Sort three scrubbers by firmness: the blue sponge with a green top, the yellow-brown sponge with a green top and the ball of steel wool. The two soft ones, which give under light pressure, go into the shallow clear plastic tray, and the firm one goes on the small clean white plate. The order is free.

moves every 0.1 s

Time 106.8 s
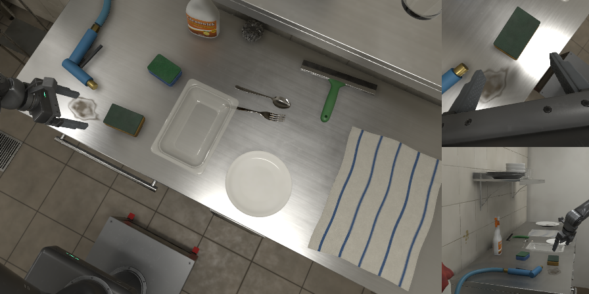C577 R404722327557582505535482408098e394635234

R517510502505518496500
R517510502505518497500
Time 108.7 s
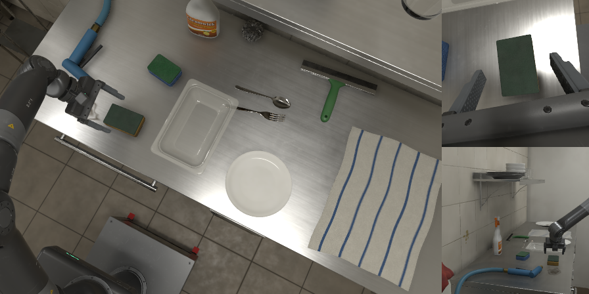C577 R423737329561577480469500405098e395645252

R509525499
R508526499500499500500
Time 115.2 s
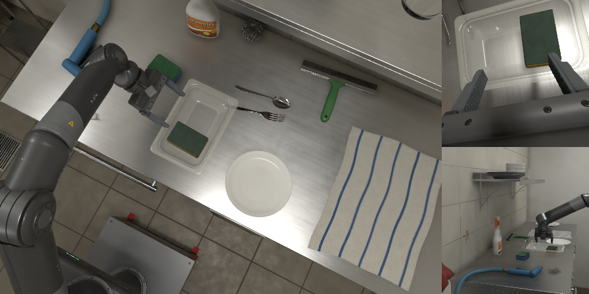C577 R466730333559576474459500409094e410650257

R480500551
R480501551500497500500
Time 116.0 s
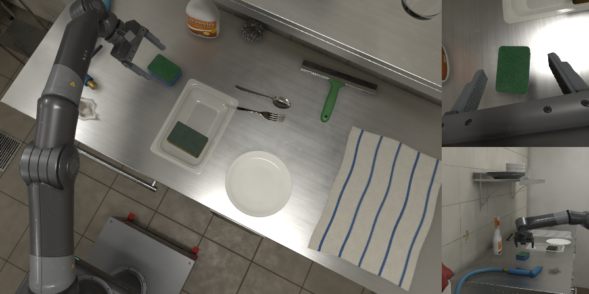C577 R452732370562575477465500406094e406684284

R497503510
hold
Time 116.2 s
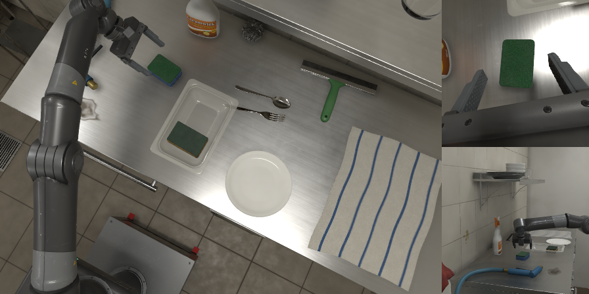C577 R451733373562575477465500406094e405689286

hold
hold
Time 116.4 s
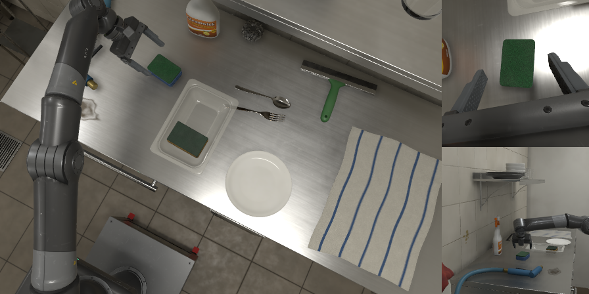C577 R451733373562575477465500406094e405689286

R503506499500499500500
R507514498
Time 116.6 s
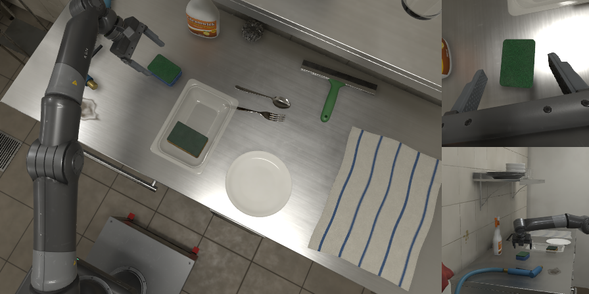C577 R451734373562575477465500406094e405688286

R511522497
R512526497
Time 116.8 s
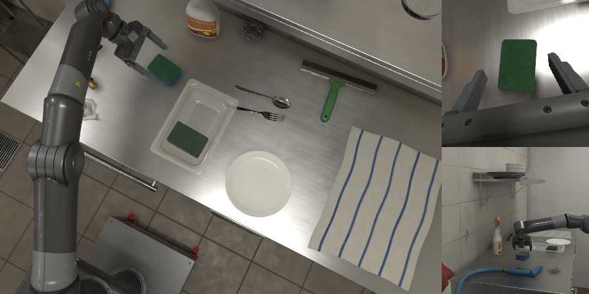C577 R453739372562575477466500406094e406688286

R511526497
R508523498
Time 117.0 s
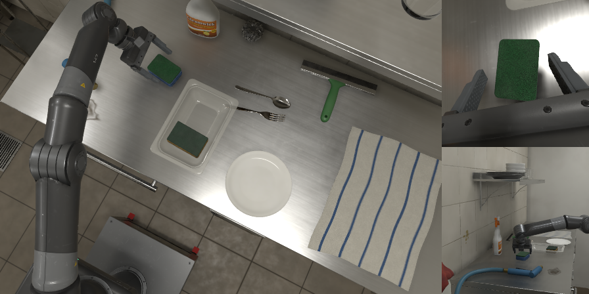C577 R456744371562575477466500406094e407688286

R505517499
R503512499
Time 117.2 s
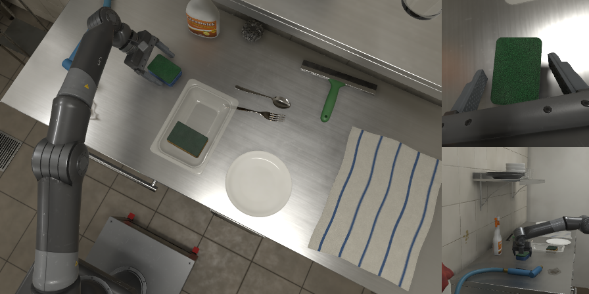C577 R457749371562575477466500406094e408689286

R502506499
hold
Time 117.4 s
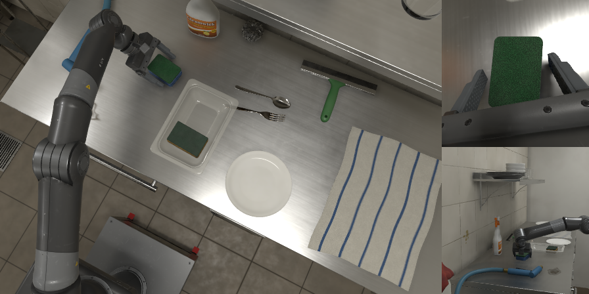C577 R457750371562575477466500406094e408689286

hold
R499500500500499499460
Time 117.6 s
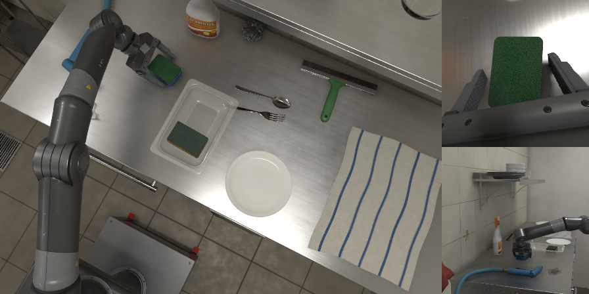C577 R457750371562575477466500406094e408689286

R499500500500499499460
R500499500500500500460
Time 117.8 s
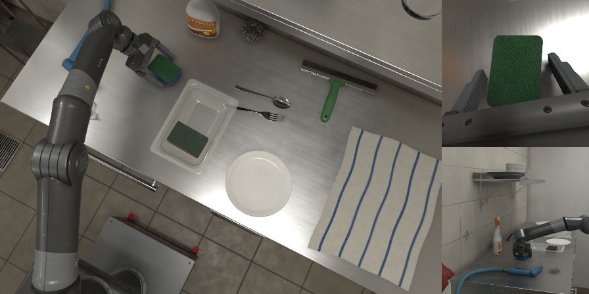C577 R457750371563575478467500406094e408689286

hold
R500500500500500500460
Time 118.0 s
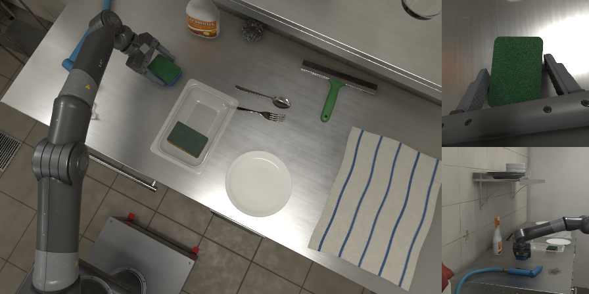C577 R457750371563575478466500406078e408689286

R499500500500500500460
hold
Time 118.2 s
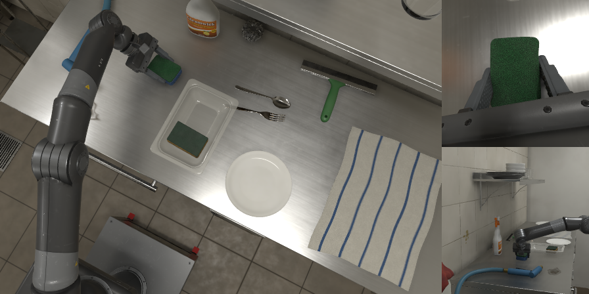C577 R457750371563575478466500406061e408689286

hold
hold
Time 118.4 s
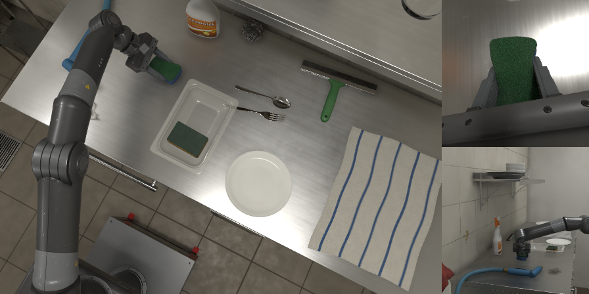C577 R457750371563575478466500406047e408689286

hold
R501500500500500500493
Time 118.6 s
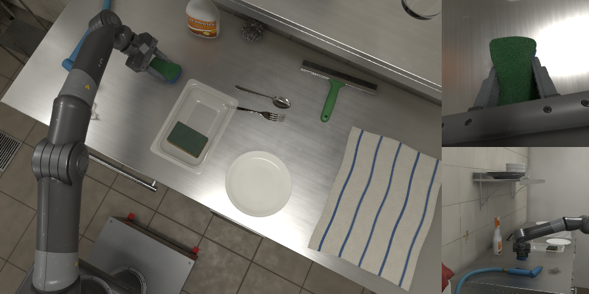C577 R457750371563575478466500406044e408689286

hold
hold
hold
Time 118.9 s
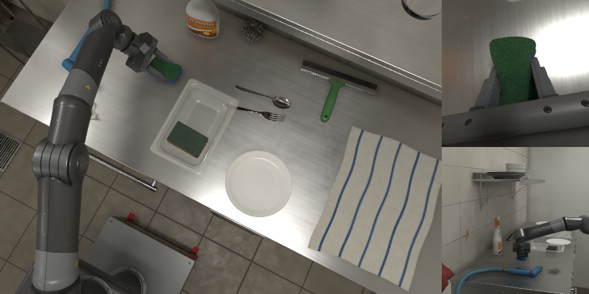C577 R457750371563575478466500406044e408689286

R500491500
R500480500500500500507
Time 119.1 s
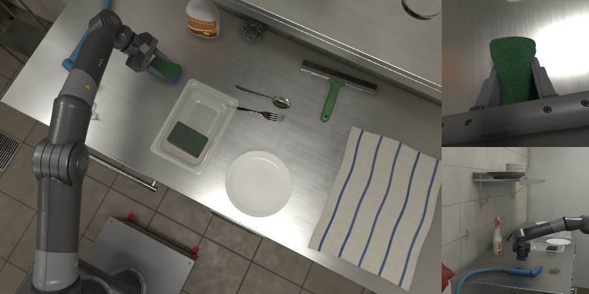C577 R457749371563575478466500406044e408689286

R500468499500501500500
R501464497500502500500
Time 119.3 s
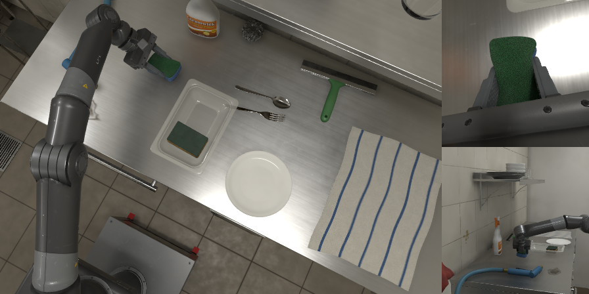C577 R457743371562575477466500406052e408687285

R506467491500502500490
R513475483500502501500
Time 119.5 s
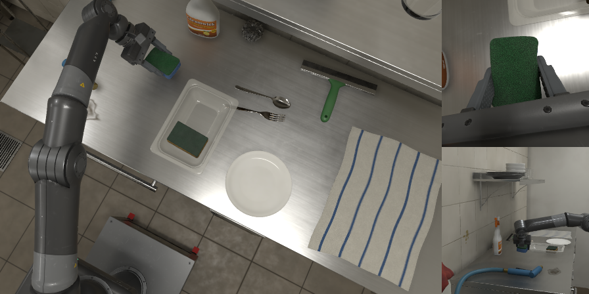C577 R458735369562575477464500407062e408684284

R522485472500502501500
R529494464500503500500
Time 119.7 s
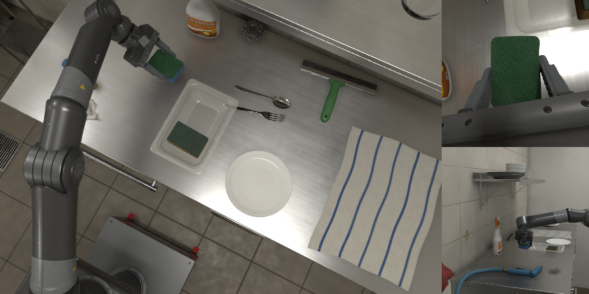C577 R463732364561575476463500407067e410677280

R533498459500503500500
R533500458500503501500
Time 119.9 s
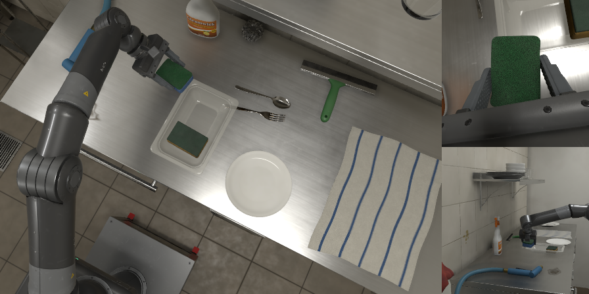C577 R470732355561575474461500408070e413669274

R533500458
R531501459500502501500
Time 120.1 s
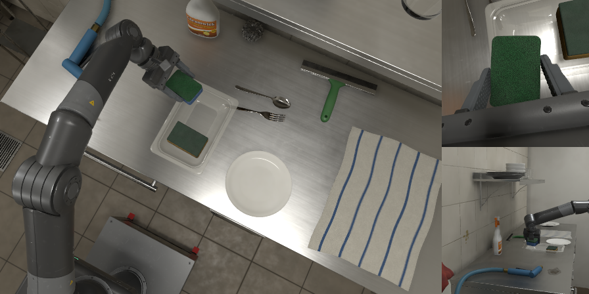C577 R477732346560576474460500409070e416662268

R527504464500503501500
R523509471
